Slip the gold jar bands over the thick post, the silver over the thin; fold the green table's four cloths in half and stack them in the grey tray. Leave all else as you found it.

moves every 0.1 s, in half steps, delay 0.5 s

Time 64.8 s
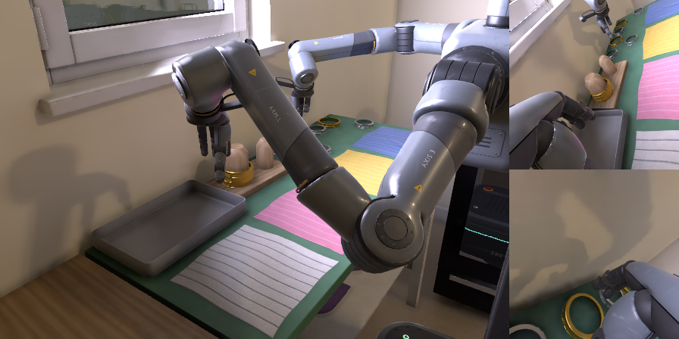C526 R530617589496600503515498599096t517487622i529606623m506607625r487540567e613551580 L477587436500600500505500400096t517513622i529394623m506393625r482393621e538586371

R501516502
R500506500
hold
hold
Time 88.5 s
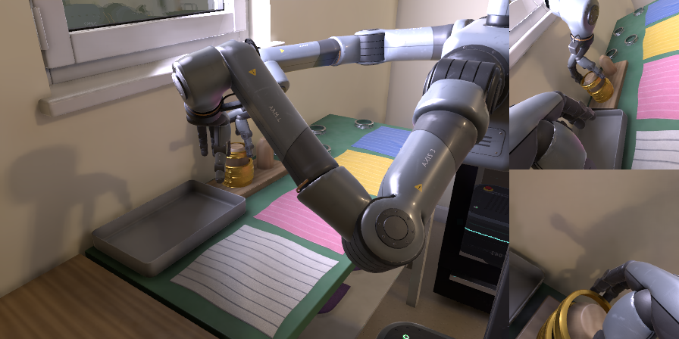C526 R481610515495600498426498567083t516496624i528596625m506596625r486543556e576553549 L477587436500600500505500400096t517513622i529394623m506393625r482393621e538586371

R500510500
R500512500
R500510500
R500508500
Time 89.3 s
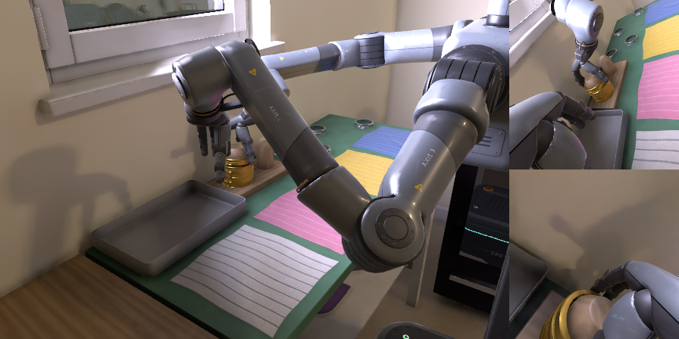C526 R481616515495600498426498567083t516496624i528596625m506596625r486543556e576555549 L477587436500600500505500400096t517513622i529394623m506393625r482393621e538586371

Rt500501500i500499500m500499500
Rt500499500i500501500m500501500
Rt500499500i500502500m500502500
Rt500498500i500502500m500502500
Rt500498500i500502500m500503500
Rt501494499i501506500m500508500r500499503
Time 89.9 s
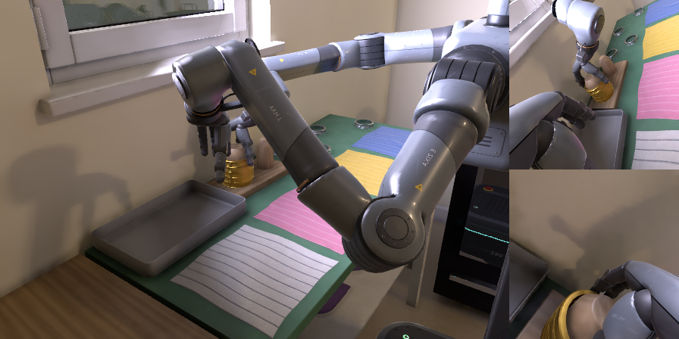C526 R481616514495600498426497567083t516496624i528596625m506596625r486543556e576555548 L477587436500600500505500400096t517513622i529394623m506393625r482393621e538586371

Ri501506499r500498506
Rr500497507
Rr500499506
Ri500501500r500500504
Rr500500503
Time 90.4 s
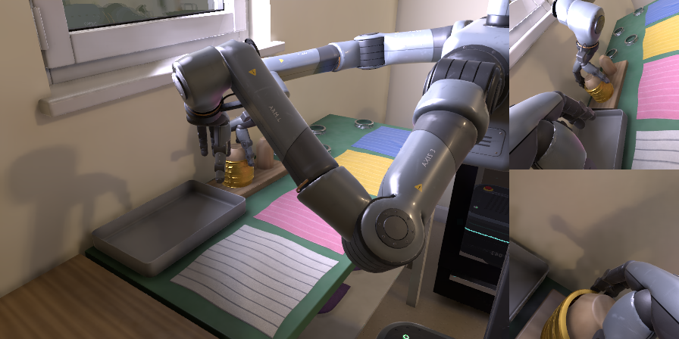C526 R481617515495600498426498567089t516493623i528599625m506598625r486543556e576555548 L477587436500600500505500400096t517513622i529394623m506393625r482393621e538586371

hold
hold
hold
hold
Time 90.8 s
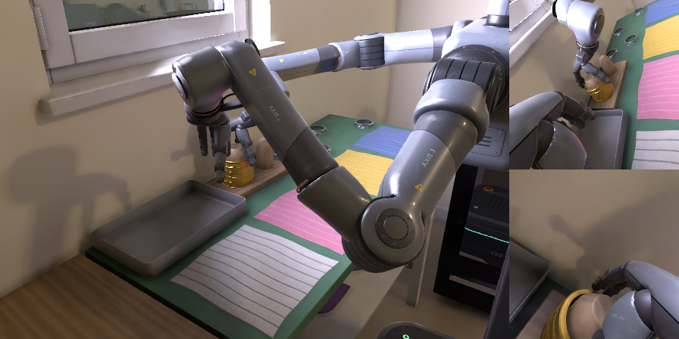C526 R481616515495600498426498567096t517488622i529604624m506606625r487540563e576555548 L477587436500600500505500400096t517513622i529394623m506393625r482393621e538586371

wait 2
R501484502t500501500i500499500m500499499
R501466502
R500448500
R503436501
R514438512502500499500
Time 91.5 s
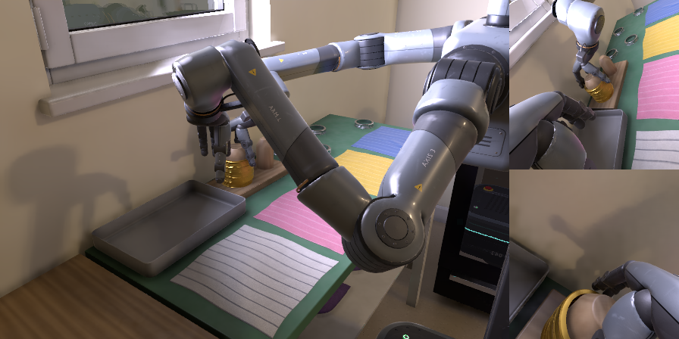C526 R481616515495600498426498567096t517488622i529605624m506606625r487540566e576555548 L477587436500600500505500400096t517513622i529394623m506393625r482393621e538586371

R528448527502502499500
R549472543501502497500e538494552
R564492557501502497500
R571504565501504497500
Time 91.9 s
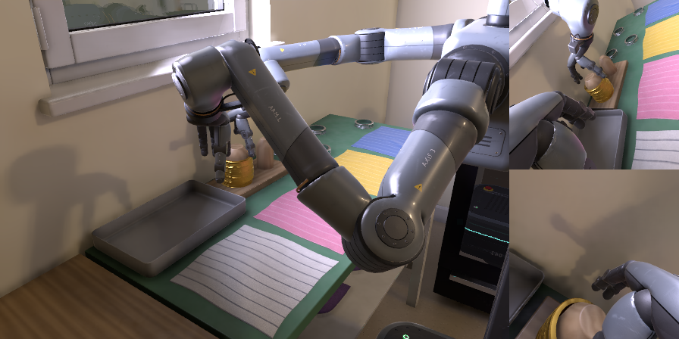C526 R481608515495600498426498567096t517489622i529604624m506605624r487540566e576552549 L477587436500600500505500400096t517513622i529394623m506393625r482393621e538586371

R574504565501504497500
R574506565501504497500
R574506565502504496500
R574506565502504496500
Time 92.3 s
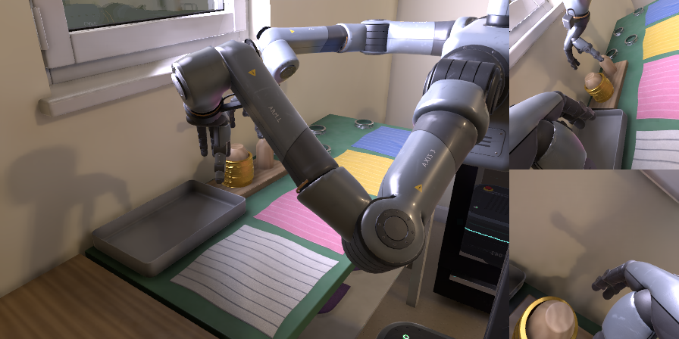C526 R489599522496600499426497568096t517489622i529604624m506605624r487540566e581547557 L477587436500600500505500400096t517513622i529394623m506393625r482393621e538586371

R574508565501504497500
R573512563501504497500
R569520561501504497500
R565532559501506497500
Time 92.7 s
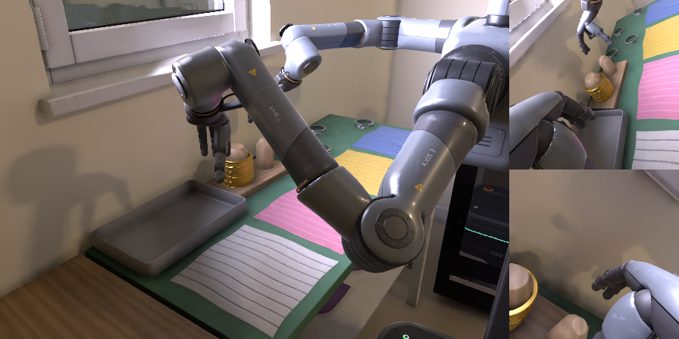C526 R505600536496600500428497570096t517489622i529604624m506605624r487540566e595546571 L477587436500600500505500400096t517513622i529394623m506393625r482393621e538586371

R564542557499508498500
R566548556499508498500
R565550554500508500500
R562550554500508500500
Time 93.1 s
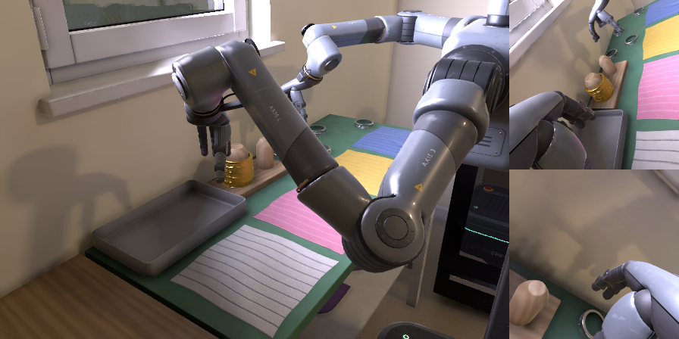C526 R522602551497600502430497572096t517489622i529604624m506605624r487540566e613544580 L478587436500600500505500400096t517513622i529394623m506393625r482393621e538586371

R559550551500508500500
R544552542
R526552528
R512544516502502499500
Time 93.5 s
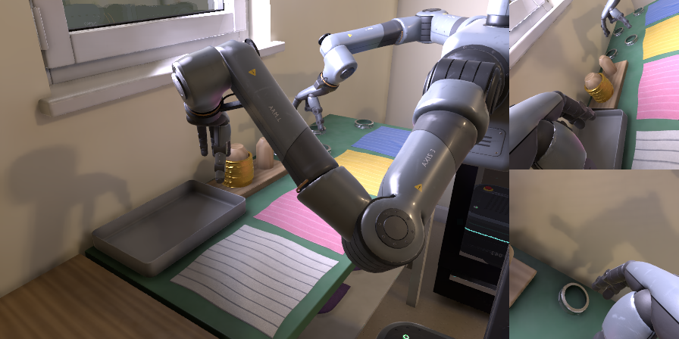C526 R536611563498600501434498575096t517489622i529604624m506605624r487540566e630544584 L477587436500600500505500400096t517513622i529394623m506393625r482393621e538586371

R505532509
R500516504
hold
hold
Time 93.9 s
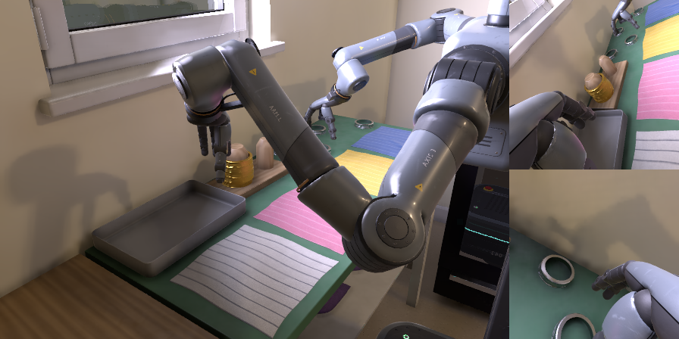C526 R547623573498600502438497578096t517489622i529604624m506605624r487540566e642545584 L478586436500600500505500400096t517513622i529394623m506393625r482393621e538586371

hold
hold
hold
hold
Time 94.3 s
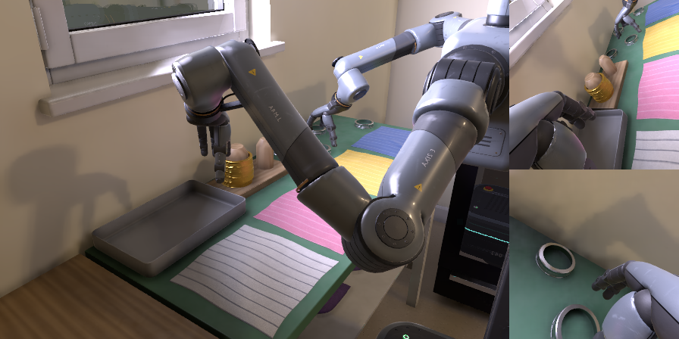C526 R548628575498600502438497579096t517489622i529604624m506605624r487540566e642547584 L477587436500600500505500400096t517513622i529394623m506393625r482393621e538586371

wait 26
R500508500t500504501i500496501m500496500
R500518500
R500524500
R501526502t500502501
R501524502i500499500
R500520500
R500516500
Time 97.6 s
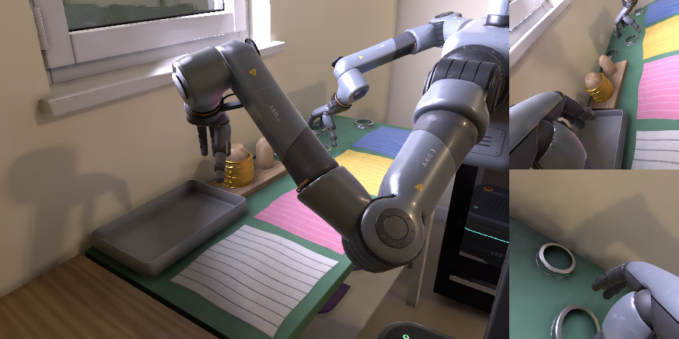C526 R548629575498600502438497579096t517490622i529603624m506604624r487540566e642548584 L477587436500600500505500400096t517513622i529394623m506393625r482393621e538586371

R500512500
R500506500
hold
hold
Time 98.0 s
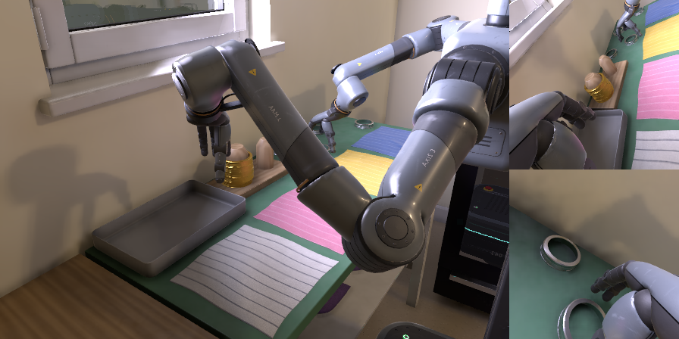C526 R548634575499600502438497579091t517493624i528600625m506601624r487540566e641551584 L477587436500600500505500400096t517513622i529394623m506393625r482393621e538586371

Rt500505500i499494500m500493501
Rt500511500i499489500m500488501
Rt500511500i499489500m500488500
Rt500509500i499489500m500489500
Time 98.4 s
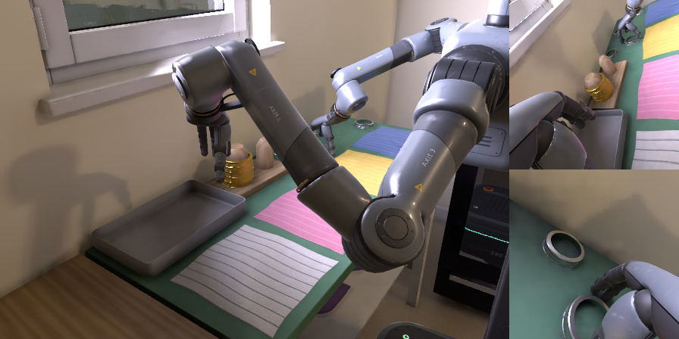C526 R548637575498600502438497579090t517493624i528600625m506601624r487540566e640552584 L477587436500600500505500400096t517513622i529394623m506393625r482393621e538586371

Rt500509500i500495500m500495500
Rt499500500i500501500m500500499
Rt500505500i500499500m500499499r500500499
Rt500508500i500497500m500496499r500500497
Rt501510500i500495500m500495500
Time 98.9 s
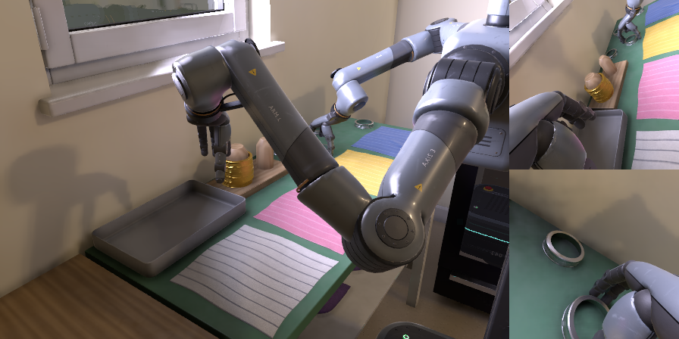C526 R548637575498600502438497579070t517503624i527590625m506590625r487540566e640552584 L477587436500600500505500400096t517513622i529394623m506393625r482393621e538586371

Rt501510500i500494500m500494500r500500497
Rm500493500r500500497
hold
Rt500510500r500500497
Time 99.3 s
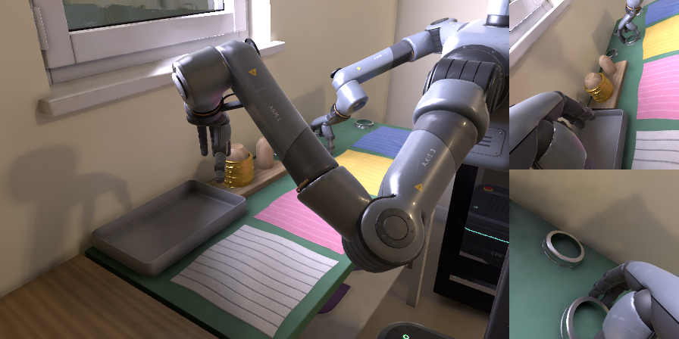C526 R548637575498600502438497579068t517504624i527588625m506589624r487540566e640552584 L477587436500600500505500400096t517513622i529394623m506393625r482393621e538586371

R500492500
R500478500m500495499r500501497
R500462500
R499448498
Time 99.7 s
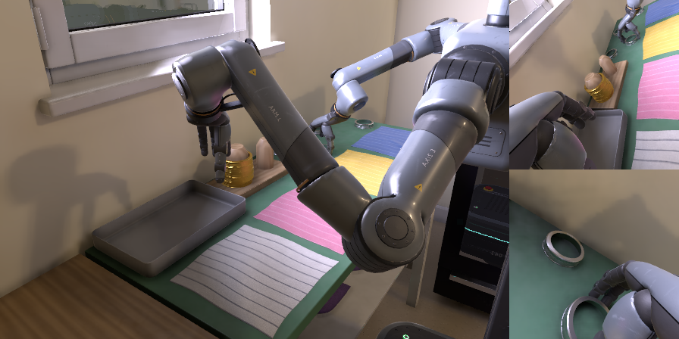C526 R548637575498600502438497579065t517505624i527587625m506588624r487540562e640552584 L477587436500600500505500400096t517513622i529394623m506393625r482393621e538586371

R489440490r500501498
R475436478499496498500
R459440466499494498500
R448446459500494500500
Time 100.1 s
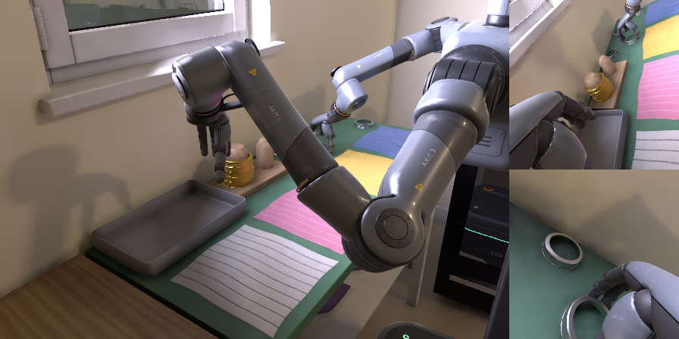C526 R548635575498600502438497579065t517505624i527587625m506588625r487540559e641551584 L477587436500600500505500400096t517513622i529394623m506393625r482393621e538586371

R444450454500494500500
R443452452500494500500
R441456452500492500500
R438464451500492500500
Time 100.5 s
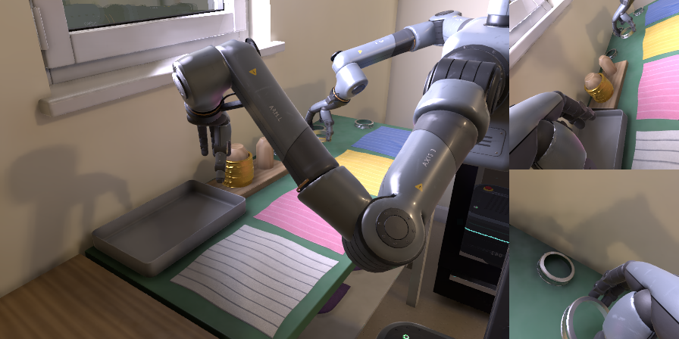C526 R545622573499600502437497578065t517505624i527587625m506588624r487542557e641546584 L478586436500600500505500400096t517513622i529394623m506393625r482393621e538586371

R433474451500492500500
R430484449500492500500
R430492449501492502500
R430496449501492502500t502511500r500501500
